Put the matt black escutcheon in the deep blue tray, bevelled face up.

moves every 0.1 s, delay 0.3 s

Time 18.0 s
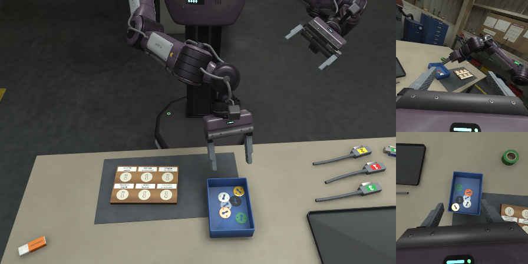C549 R524659363513584447403500477080e464624455 L572622427429507430432468566110e624646546

hold
hold
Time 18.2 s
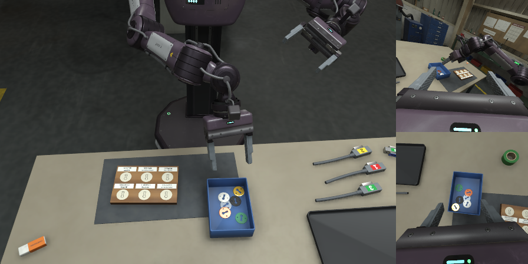C549 R524659363513584447403500477080e464624455 L572622427429507430432468566110e624646546

done
